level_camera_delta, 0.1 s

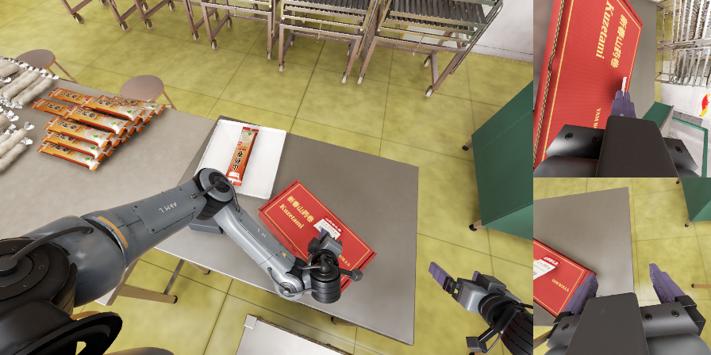R 475 639 95, 14 77 62, 98 0 -21, 94. L 179 730 224, 22 64 74, 50 -72 48, 0. Base. Head 43 60. Camera 1669, 0 86 51, 100 0 0

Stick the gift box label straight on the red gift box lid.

R490505505497494500460 L494508495504502496500 B500500500
